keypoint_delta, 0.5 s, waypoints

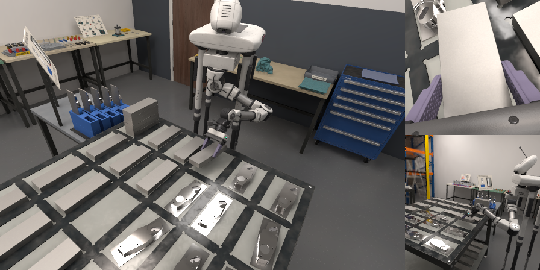R 81 753 907, -42 71 -57, -71 14 69, 75. Base. Camera 820, 4 58 81, 100 -6 0

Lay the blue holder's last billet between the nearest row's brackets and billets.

R556514488508511513502486476
